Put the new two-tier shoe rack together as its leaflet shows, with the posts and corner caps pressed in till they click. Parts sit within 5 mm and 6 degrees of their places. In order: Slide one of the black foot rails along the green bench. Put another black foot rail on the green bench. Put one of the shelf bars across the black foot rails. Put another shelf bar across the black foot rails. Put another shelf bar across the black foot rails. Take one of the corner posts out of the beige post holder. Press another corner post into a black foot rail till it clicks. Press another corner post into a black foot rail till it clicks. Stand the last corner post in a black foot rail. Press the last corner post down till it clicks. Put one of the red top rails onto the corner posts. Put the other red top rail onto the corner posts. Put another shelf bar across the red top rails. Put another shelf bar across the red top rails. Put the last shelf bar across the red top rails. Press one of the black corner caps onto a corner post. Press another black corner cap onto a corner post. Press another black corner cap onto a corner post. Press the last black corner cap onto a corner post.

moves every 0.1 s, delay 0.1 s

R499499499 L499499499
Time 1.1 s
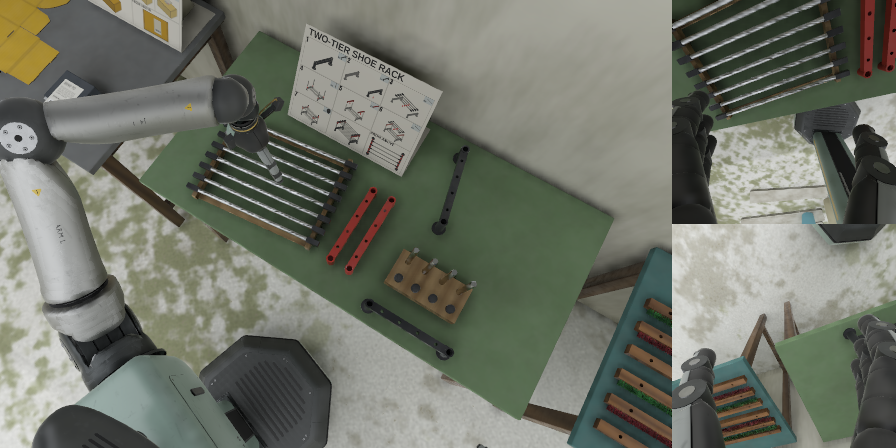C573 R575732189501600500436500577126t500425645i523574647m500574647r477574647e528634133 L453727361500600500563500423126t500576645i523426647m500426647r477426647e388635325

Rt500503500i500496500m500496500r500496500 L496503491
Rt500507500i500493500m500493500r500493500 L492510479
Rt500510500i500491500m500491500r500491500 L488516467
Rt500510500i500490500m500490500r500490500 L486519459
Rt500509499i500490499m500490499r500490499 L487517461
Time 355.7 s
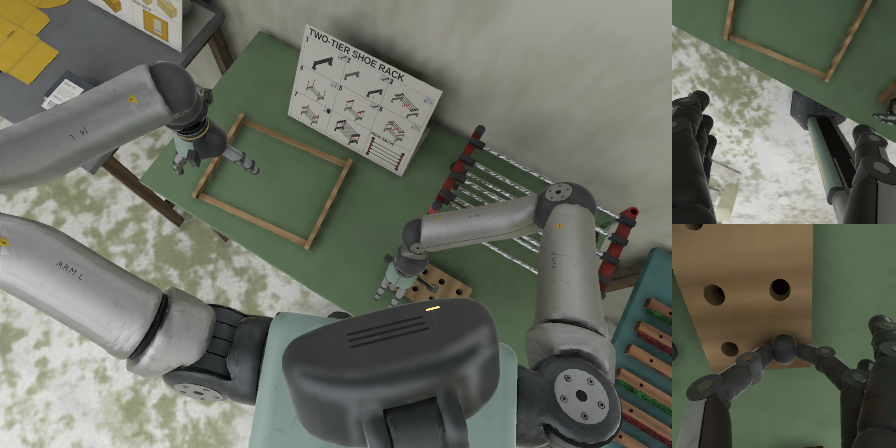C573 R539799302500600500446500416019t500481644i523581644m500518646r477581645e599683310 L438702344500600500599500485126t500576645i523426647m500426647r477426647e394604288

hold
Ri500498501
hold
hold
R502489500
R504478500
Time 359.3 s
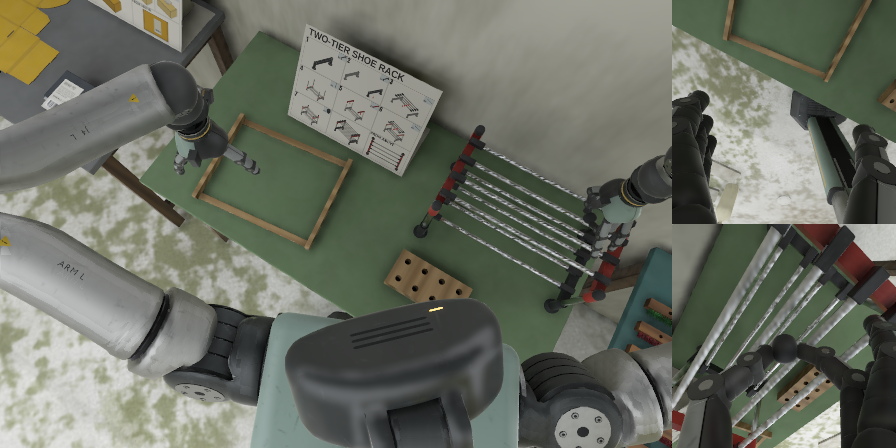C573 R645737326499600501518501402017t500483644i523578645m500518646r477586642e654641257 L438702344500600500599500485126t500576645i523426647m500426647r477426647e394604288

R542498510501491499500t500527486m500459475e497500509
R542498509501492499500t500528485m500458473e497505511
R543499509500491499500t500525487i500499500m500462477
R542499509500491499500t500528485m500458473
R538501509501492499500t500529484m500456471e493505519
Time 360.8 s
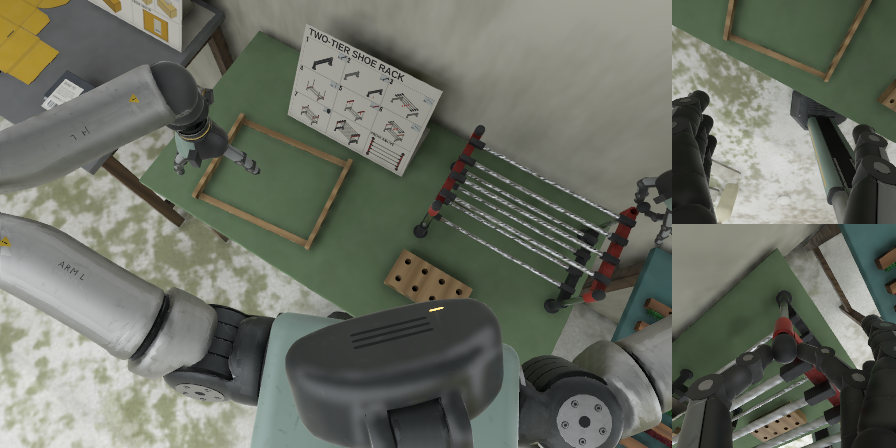C573 R680745334500600501542501409018t500482645i523577645m500518646r477583643e650647270 L438702344500600500599500485126t500576645i523426647m500426647r477426647e394604288

R497503498500500501500i500501500r500499500
R497504498499500501500
R498504498r500498501
R498504499
R499504499
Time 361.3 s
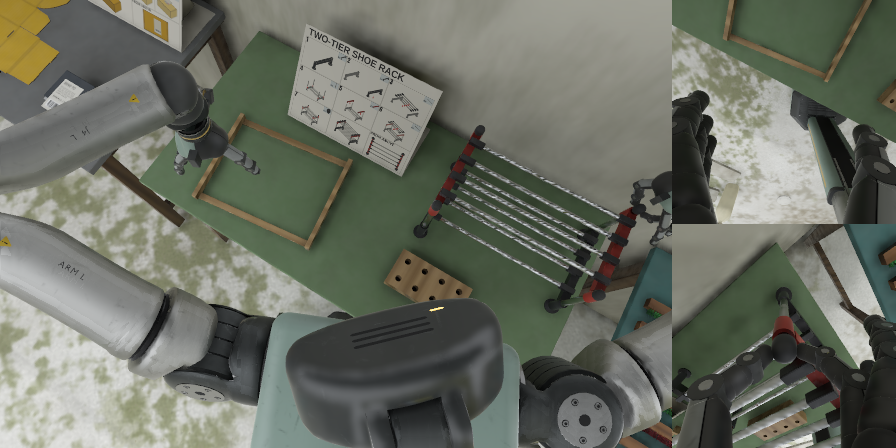C573 R679747334499600500542501409018t500482645i523578645m500518646r477581644e650648271 L438702344500600500599500485126t500576645i523426647m500426647r477426647e394604288

R499504499
R499504499
R499504499
R499503499
R499504499
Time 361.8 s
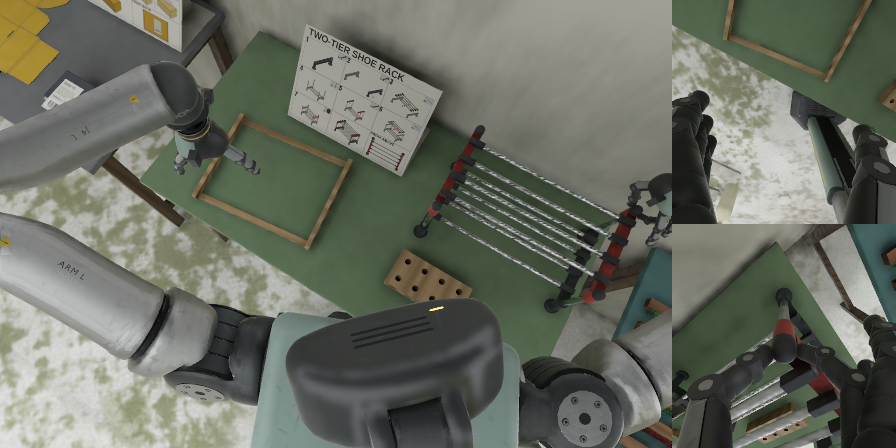C573 R679750334499600500542501409018t500482645i523578645m500518646r477579645e649650271 L438702344500600500599500485126t500576645i523426647m500426647r477426647e394604288

R499505498t500516493m500476489r500499500
R499507498t500519492m500471486e499508503
R500509498t500521490m500467482r500499500e499510503
R500510498t500524488m500463479
R500511498t500527486m500460477
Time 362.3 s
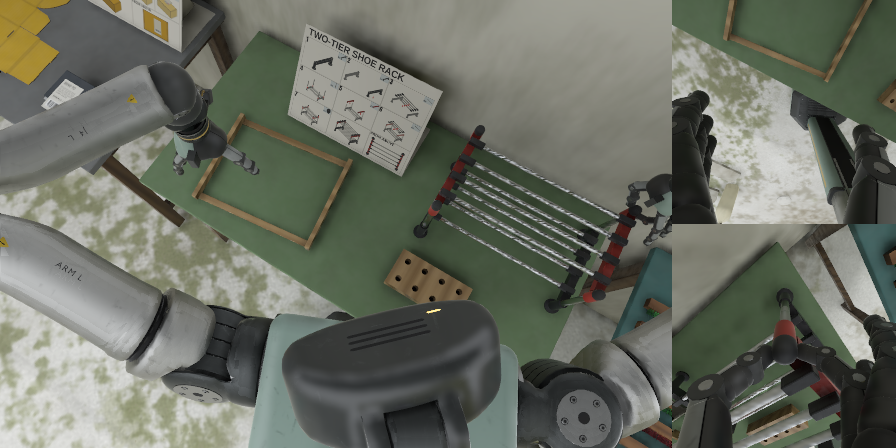C573 R679751334499600501542501409017t500483644i523578645m500518645r477578645e649652272 L438702344500600500599500485126t500576645i523426647m500426647r477426647e394604288

R501500499500500500500t500529484m500457473
hold
hold
hold
hold
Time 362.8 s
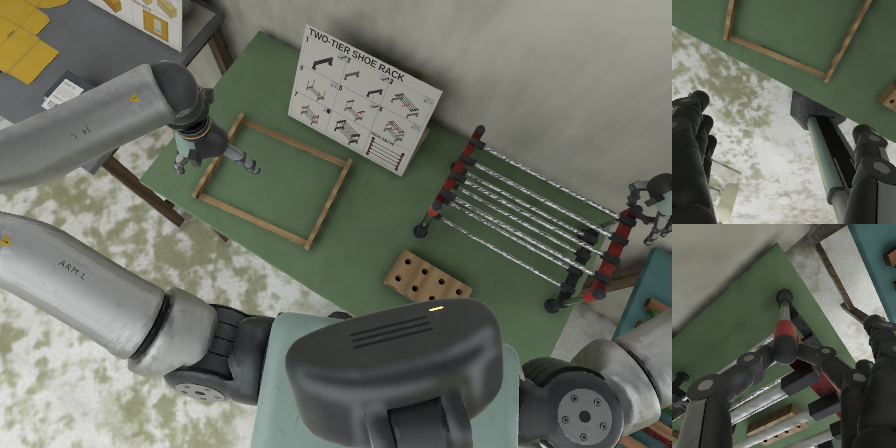C573 R679751334499600501542501409017t500483643i523578645m500518645r477578645e650652271 L438702344500600500599500485126t500576645i523426647m500426647r477426647e394604288

hold
R499500498t500521490m500467483
Rt500506498m500489497
R500500498500500501500t500499500m500500501
hold
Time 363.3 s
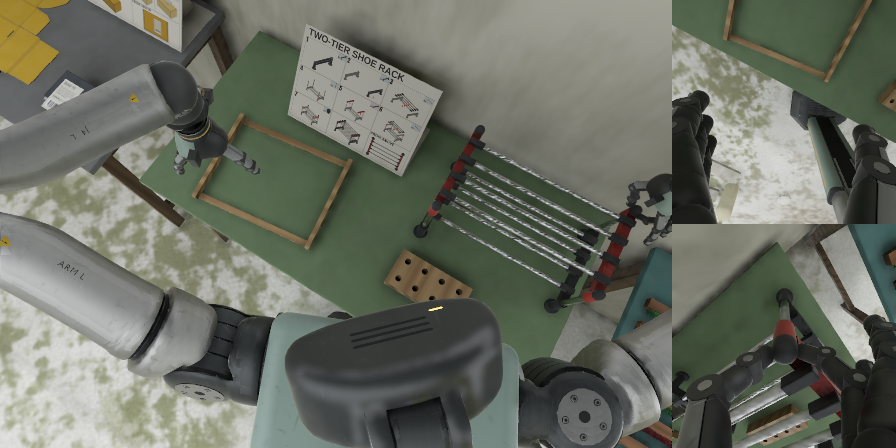C573 R679751334499600501542501409019t500482644i523578645m500518646r477578645e650652271 L438702344500600500599500485126t500576645i523426647m500426647r477426647e394604288

Rm500500499
R499499498t500500499m500501499
R499490499t500498500m500503500
R500480499t500492500i500509495m500507500r500509495
R499472498t500491501i500514492m500507501r500514492
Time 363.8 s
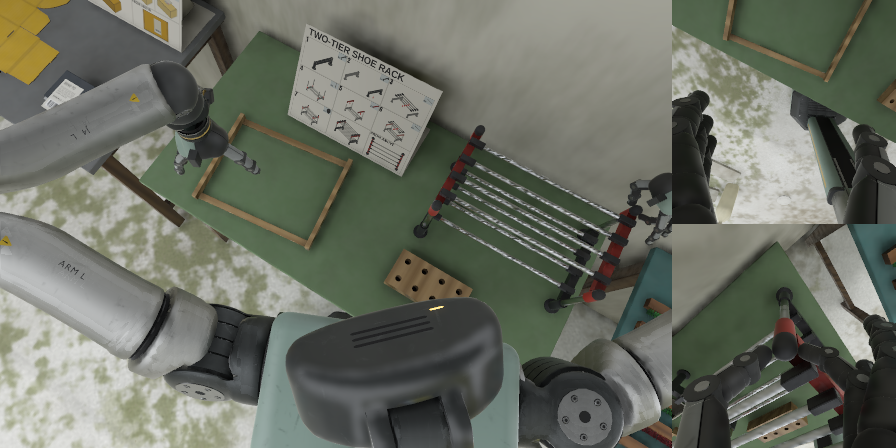C573 R679748334498600501542501409024t500479644i523578645m500521645r477578645e650651271 L438702344500600500599500485126t500576645i523426647m500426647r477426647e394604288

R499470498t500493501i500514492m500505501r500514492
R499468499i500513492r500512492
R499470499t500497500i500510493m500502500r500510493 L499500499
R499474500t500494500i500509493m500505500r500508494
R499480499t500491500m500508500r500506496
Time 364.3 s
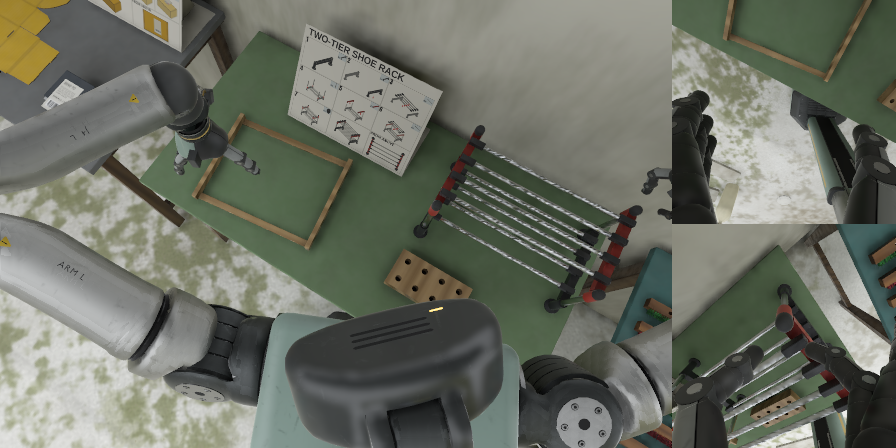C573 R679732334498600501542502409039t500471645i523598633m500528646r477597633e651645268 L438702344500600500599500485126t500576645i523426647m500426647r477426647e394604288

R499489499t500489500m500510500r500504497
Rt500490500m500509500
hold
R499499498
hold
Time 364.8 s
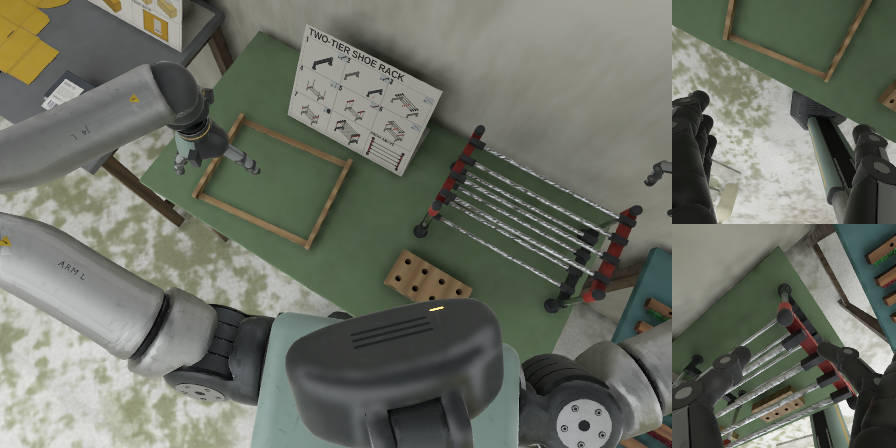C573 R679729334498600501542501409063t500458645i523602630m500539646r477603629e650642268 L438702344500600500599500485126t500576645i523426647m500426647r477426647e394604288

hold
hold
hold
hold
hold
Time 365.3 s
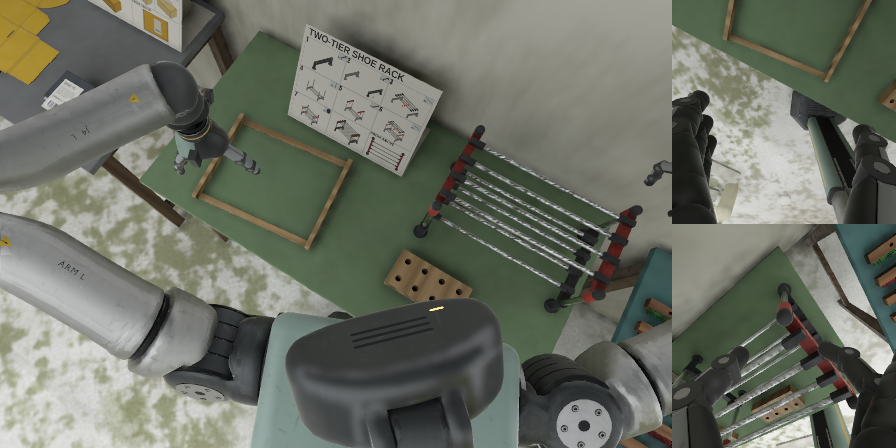C573 R679729334498600501542501409064t500458645i523602630m500540646r477603629e650642268 L438702344500600500599500485126t500576645i523426647m500426647r477426647e394604288

hold
hold
hold
hold
hold
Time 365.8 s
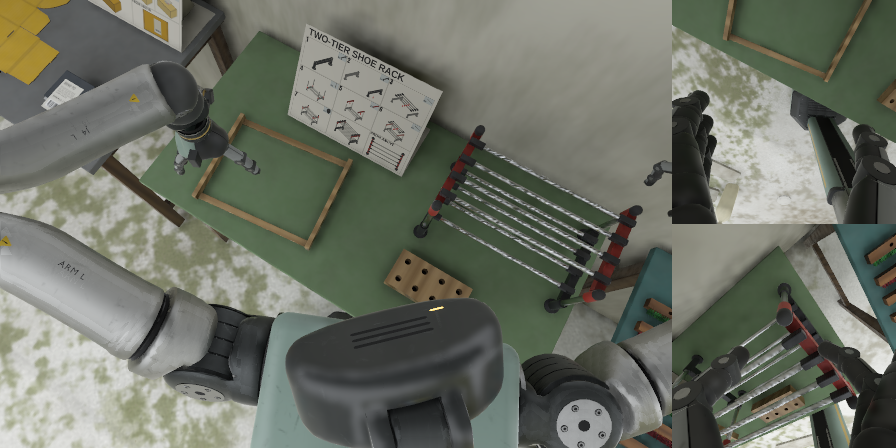C573 R679729334498600501542501409064t500458645i523602630m500540646r477603629e650642268 L438702344500600500599500485126t500576645i523426647m500426647r477426647e394604288

done
